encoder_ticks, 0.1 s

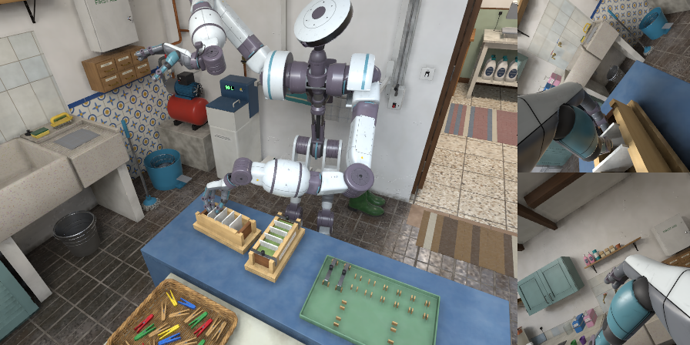R joints 24 137 -3 137 -130 107 -1, 473 -581 668, 68 -67 -30, -55 -73 39, 119, tips 21 -14 152, 30 130 154, 6 130 155. L joints 73 6 -73 91 62 -57 -38, 599 -330 107, 34 -16 -93, 29 95 -5, 8, tips 22 -44 153, 30 -73 155, 6 -72 154. Torso joints 528. Base. Camera 1494 212 1024, -76 -28 -58, -31 95 -5
2326,3612,2009,3608,564,3270,2038,119,21,-14,152,30,130,154,6,130,155,2878,2117,1214,3080,2751,1404,1610,8,22,-44,153,30,-73,155,6,-72,154,528,0,0,2048

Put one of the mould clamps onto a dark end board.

2325,3612,2010,3608,565,3270,2039,119,21,-14,152,30,130,154,6,130,155,2896,2126,1232,3108,2754,1376,1647,9,21,-44,153,30,-73,155,6,-72,154,528,0,0,2048
